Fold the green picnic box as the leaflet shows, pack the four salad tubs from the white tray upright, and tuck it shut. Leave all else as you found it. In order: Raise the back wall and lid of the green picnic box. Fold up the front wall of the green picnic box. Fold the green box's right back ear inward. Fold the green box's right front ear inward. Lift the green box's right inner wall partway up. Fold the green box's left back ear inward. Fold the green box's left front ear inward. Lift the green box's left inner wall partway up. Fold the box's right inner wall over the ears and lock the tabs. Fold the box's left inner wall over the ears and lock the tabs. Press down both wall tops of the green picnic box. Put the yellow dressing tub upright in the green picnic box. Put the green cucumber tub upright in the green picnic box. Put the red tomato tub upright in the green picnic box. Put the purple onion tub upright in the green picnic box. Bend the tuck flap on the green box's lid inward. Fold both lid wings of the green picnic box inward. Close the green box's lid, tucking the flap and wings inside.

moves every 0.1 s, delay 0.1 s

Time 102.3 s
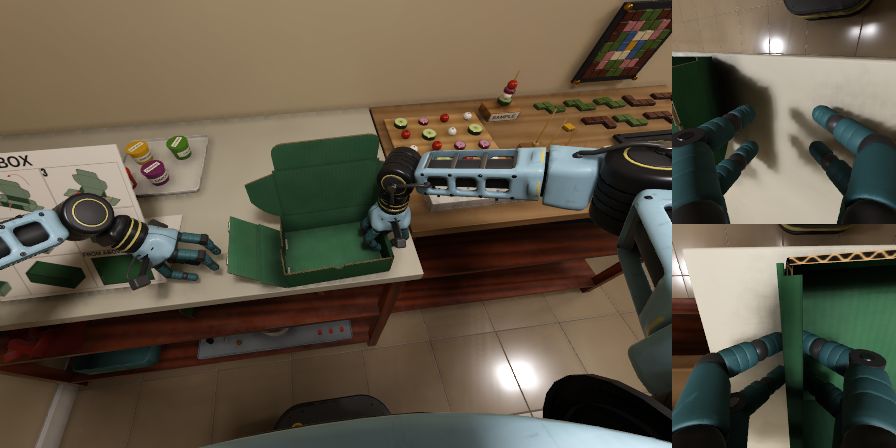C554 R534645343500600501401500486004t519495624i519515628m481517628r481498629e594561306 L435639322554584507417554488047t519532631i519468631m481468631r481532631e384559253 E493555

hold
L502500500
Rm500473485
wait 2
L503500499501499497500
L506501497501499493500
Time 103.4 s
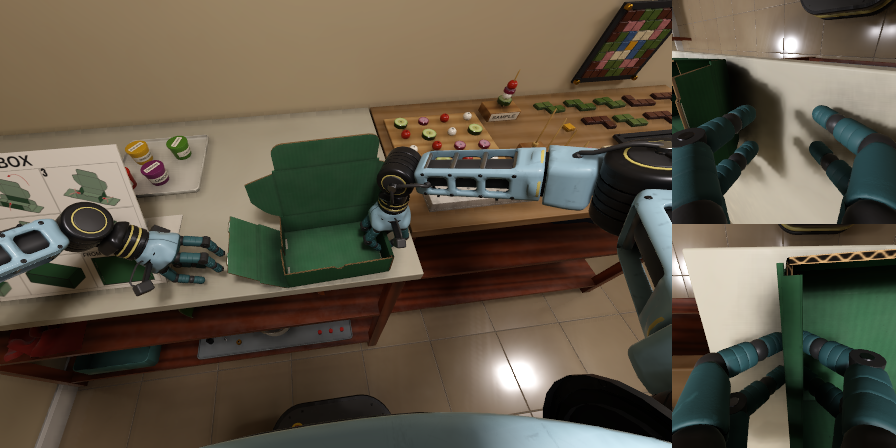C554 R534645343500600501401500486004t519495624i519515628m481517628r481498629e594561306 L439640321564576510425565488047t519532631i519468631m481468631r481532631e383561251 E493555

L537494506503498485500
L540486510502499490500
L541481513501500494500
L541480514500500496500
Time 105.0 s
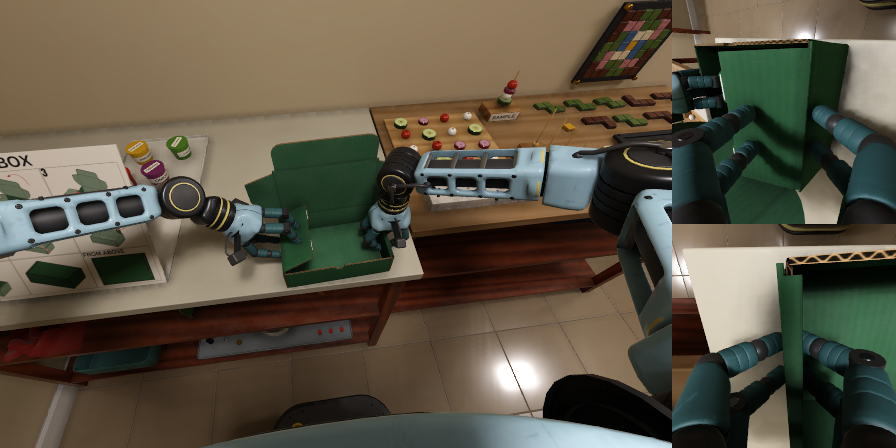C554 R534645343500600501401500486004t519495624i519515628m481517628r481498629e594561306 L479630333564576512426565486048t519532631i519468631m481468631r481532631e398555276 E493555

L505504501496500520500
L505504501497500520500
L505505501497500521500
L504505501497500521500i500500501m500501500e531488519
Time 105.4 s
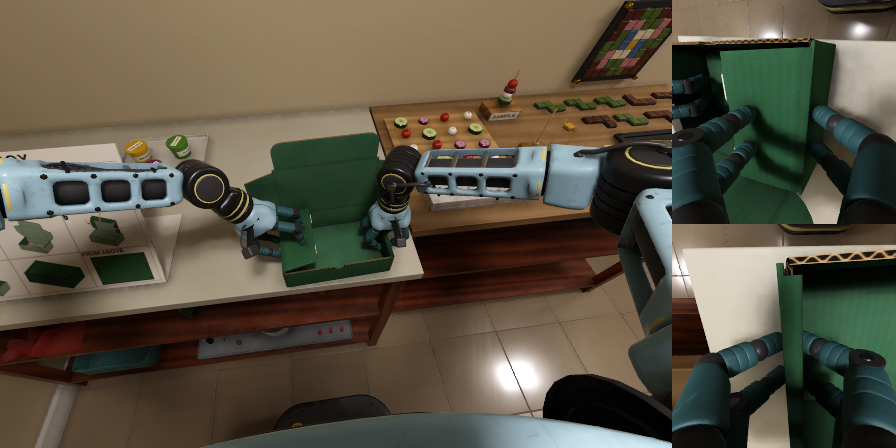C554 R534645343500600501401500486004t519495624i519515628m481517628r481498629e594561306 L480631333546588508413547484048t519532631i519468631m481466631r481532631e406545283 E493555

L504505501496500520500
L504505501497500519500m500502500
L503506501497500519500
L503507501497500518500
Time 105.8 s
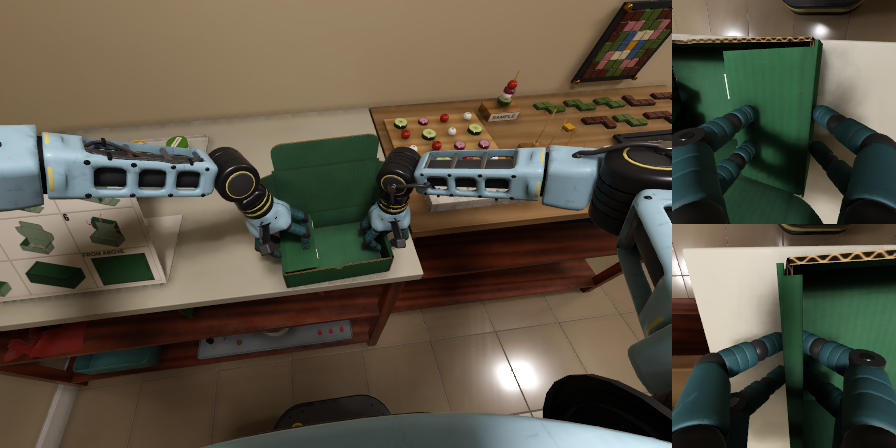C554 R533645343500600501401500486004t519495624i519515628m481517628r481498629e594561306 L481634333525597504405526483048t519532631i519468631m481467631r481533631e416541289 E493555

L503509501497500516500e527505511
L502511500498500513500e522510509
L501511500499500510500
L501511499499499507500i500499500
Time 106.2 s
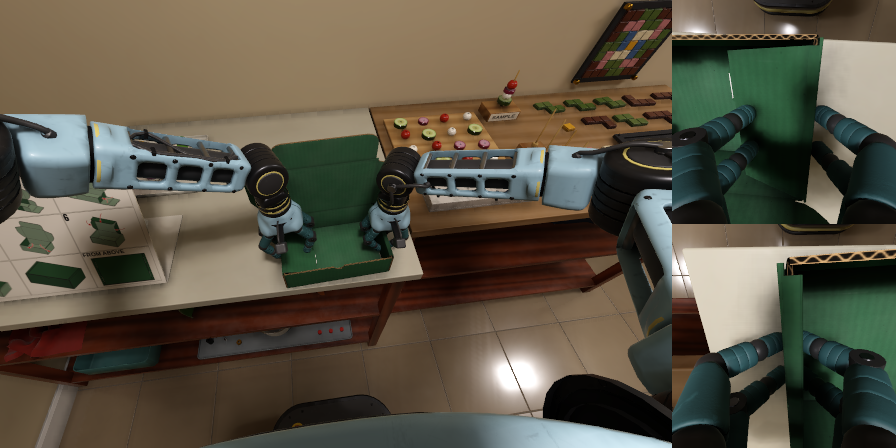C554 R533645343500600501401500486004t519495624i519515628m481517628r481498629e594561306 L481636333507600501402507482047t519532631i519469631m481468631r481533631e425542293 E493555

hold
L500505500500500502500
Rr500532476 Lm500499500
hold
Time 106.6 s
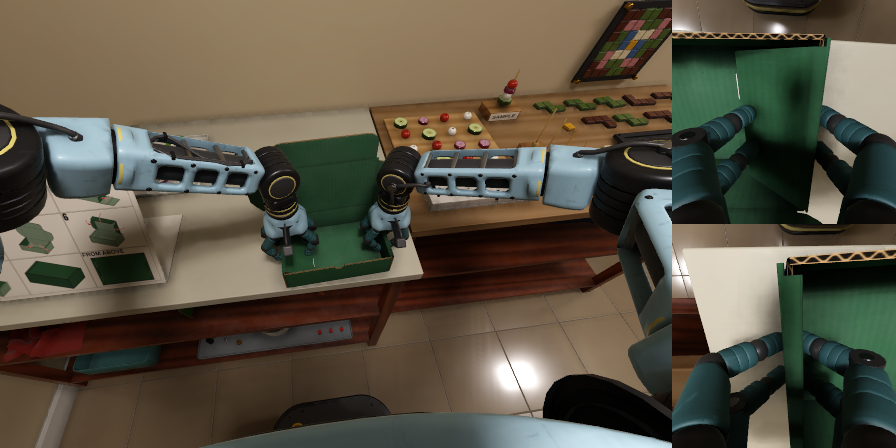C554 R533645343500600501401500486004t519495624i519515628m481517628r481498629e594561306 L482638333501600500402501481048t519532631i519468631m481468631r481533631e429543295 E493555

Li500499500
hold
L499502500r500495500
L498503499i500501500
L496504499m500501500r500499500
L495505499t500494499i500509499m500509499r500492499
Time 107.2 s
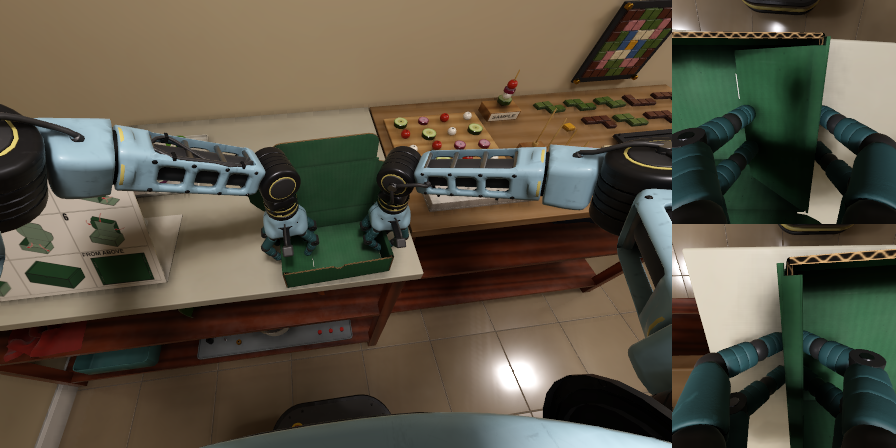C554 R533645343500600501401500486004t519495624i519515628m481517628r481498629e594561306 L481639333501600500402501482048t519532631i519468631m481468631r481531631e429543295 E493555

L495505499
L494505499t500494499i500510498m500510498r500492498
L494504499m500508499
L494504499i500507499m500506499
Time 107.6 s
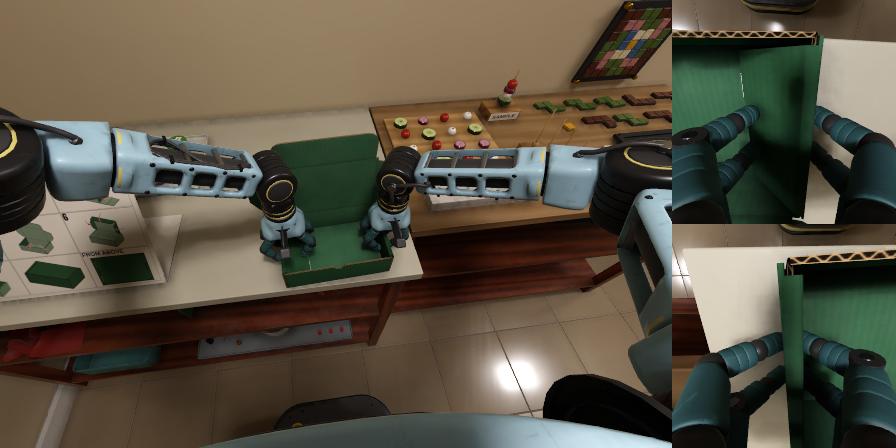C554 R533645343499600501401500486004t519495624i519515628m481517628r481498629e594561306 L480640333500600500402501482038t519527630i519472631m481473630r481526631e428544294 E493555

L494504499e494507499
L493505498t500496500i500508499m500507499r500495500e491510498
L494504499m500507499e492509498
Lt500496500i500508499m500507499r500496500
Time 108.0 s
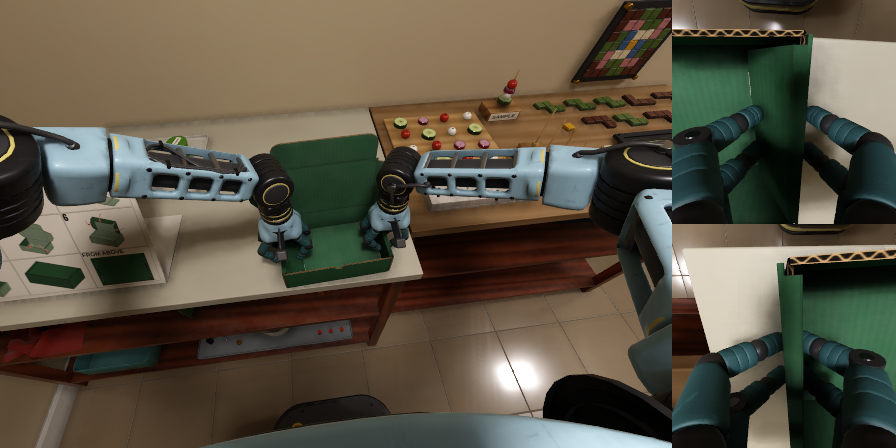C554 R533645343499600501401499486004t519495624i519515628m481517628r481498629e594561306 L478641333501600500402501482033t519524630i519475630m481475630r481522629e426546294 E493555

Lt500497500i500508499m500507499r500496500
Lt500497500i500508499m500507499r500496500
R500500500500500500500 L500500500t500496499i500509498m500508498r500495499
Lt500495499i500510497m500509498r500494498
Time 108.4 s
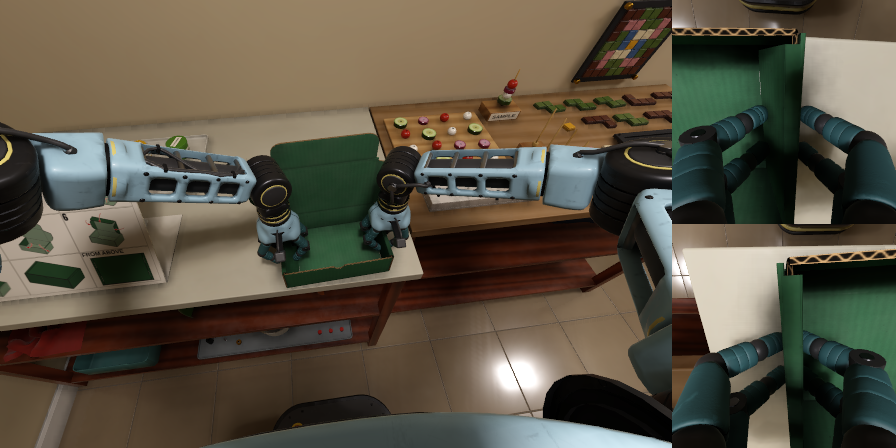C554 R533645343499600501401499486004t519495624i519515628m481517628r481498629e594561306 L478642332501600500402501482024t519520630i519480630m481480630r481517629e425547294 E493555

Rm500472485 Lt500495499i500511497m500510497r500492498
L499499499t500495499i500511496m500511497r500491497
Lt500495498i500512496m500511496r500489496
Lt500494498i500513496m500512496r500488496
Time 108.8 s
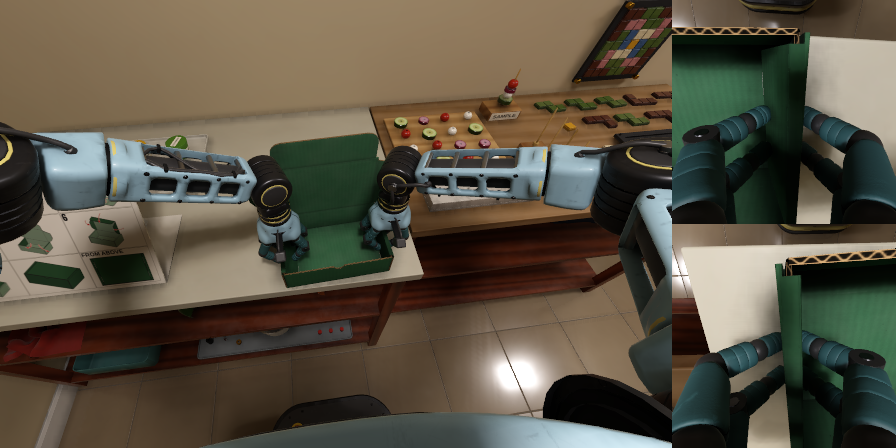C554 R533645342499600501401499487004t519495625i519515628m481517628r481498629e594561305 L478642332500600500402500482018t519517630i519482630m481483630r481517630e425547293 E493555

R500501498 Lt500494498i500514495m500513495r500487495
R501504498499499499500 L498499498t500493498i500515495m500514495r500486495
R502507498t500507496 L497499497t500492497i500516494m500515494r500485494
L496501497t500491497i500517493m500517493r500484493
R502507498499499499500 L495502498i500519492m500518493r500483493
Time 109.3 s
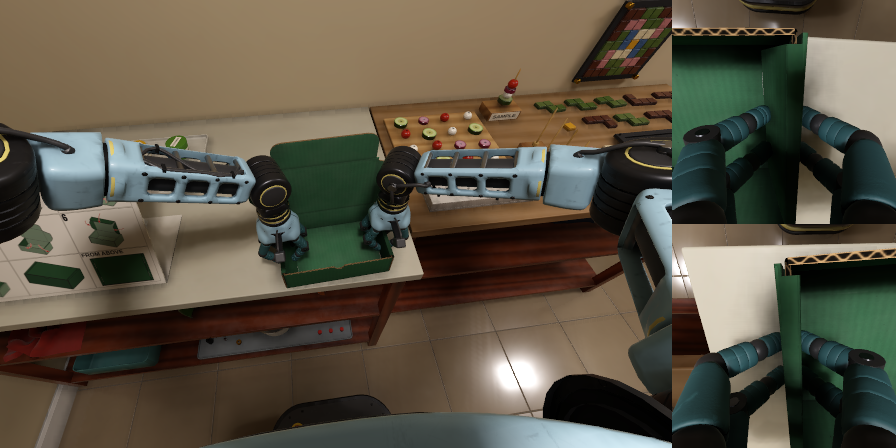C554 R533645342500600501401500486004t519495624i519515628m481517628r481498629e594561305 L478642332501600500402501482017t519516629i519482630m481483630r481516629e425546293 E493555

Lt500491496i500521491m500520492r500482492
Rt500506497 Lt500491496i500522490m500521491r500481491
Ri500475486m500473485 Lt500490496i500524489m500522490r500480491
Li500525488m500524489r500479490
